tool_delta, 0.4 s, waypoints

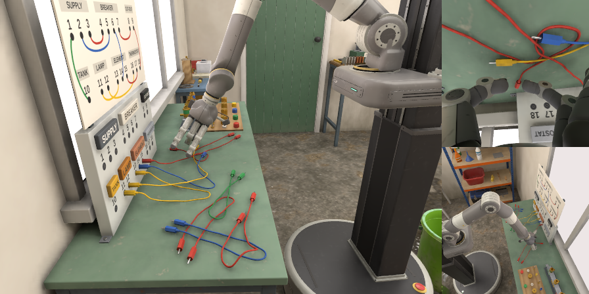R -137 440 1035, -48 88 2, -18 -7 -98, 22, tips 0 -24 158, 30 122 160, 0 22 160, -30 124 158. Camera 479, -2 41 91, 100 4 0

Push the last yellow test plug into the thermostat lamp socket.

R506485475525495542499t500500500i500503498m500501500r500501500
